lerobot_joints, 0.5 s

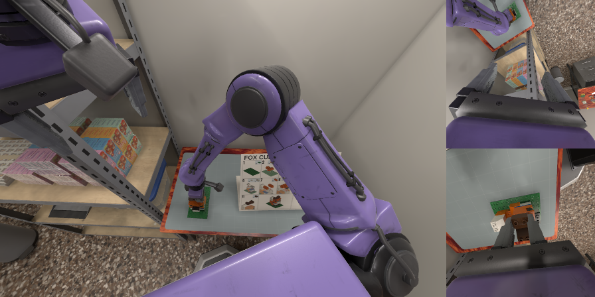R joints 131 -16 30 109 -24 -29 0, 387 -16 124, 0 0 -100, -92 39 0, 30. L joints 160 27 79 98 87 134 -135, 327 79 620, 26 14 -96, -45 89 1, 94. Torso joints 828. Base. Camera 121 -25 758, 59 -21 -78, -34 -94 0
{"right_j1.pos": 131.4, "right_j2.pos": -16.1, "right_j3.pos": 30.1, "right_j4.pos": 108.8, "right_j5.pos": -23.6, "right_j6.pos": -28.7, "right_j7.pos": 0.4, "right_grip.pos": 32, "left_j1.pos": 160.2, "left_j2.pos": 26.8, "left_j3.pos": 78.7, "left_j4.pos": 98.2, "left_j5.pos": 87.3, "left_j6.pos": 134.4, "left_j7.pos": -134.7, "left_grip.pos": 100, "t1.pos": 828.0, "forward.pos": 0.0, "left.pos": 0.0, "turn_left.pos": 0.0}

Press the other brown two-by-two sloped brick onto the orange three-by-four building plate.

{"right_j1.pos": 130.4, "right_j2.pos": -16.1, "right_j3.pos": 30.4, "right_j4.pos": 107.8, "right_j5.pos": -24.5, "right_j6.pos": -29.4, "right_j7.pos": 1.6, "right_grip.pos": 1, "left_j1.pos": 160.3, "left_j2.pos": 26.7, "left_j3.pos": 78.6, "left_j4.pos": 98.0, "left_j5.pos": 87.3, "left_j6.pos": 134.5, "left_j7.pos": -134.9, "left_grip.pos": 100, "t1.pos": 827.3, "forward.pos": -0.1, "left.pos": 0.0, "turn_left.pos": 0.0}
